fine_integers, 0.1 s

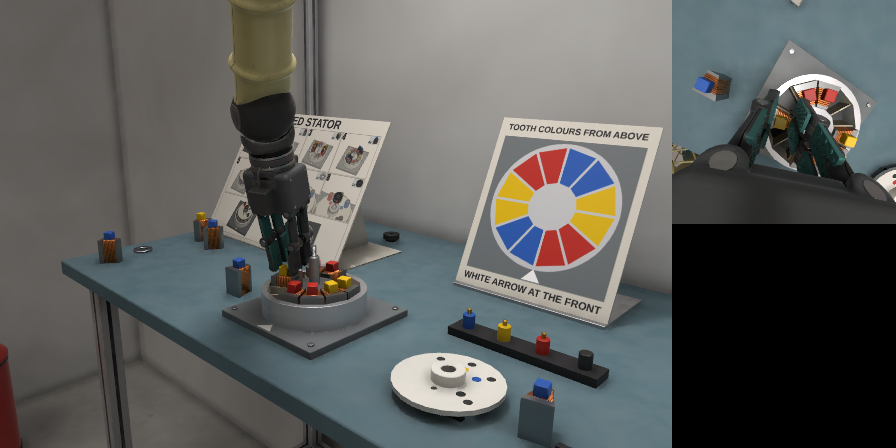R 646 -174 86, 23 7 -97, 27 -96 -1, 24. Base. Camera 92 -854 368, 67 70 -26, 72 -69 0
64625,-17393,8573,-30496,-4230,-3793,2376,0,0,0

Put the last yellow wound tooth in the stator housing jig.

64635,-17418,9009,-30505,-4235,-3789,2376,1,2,-1
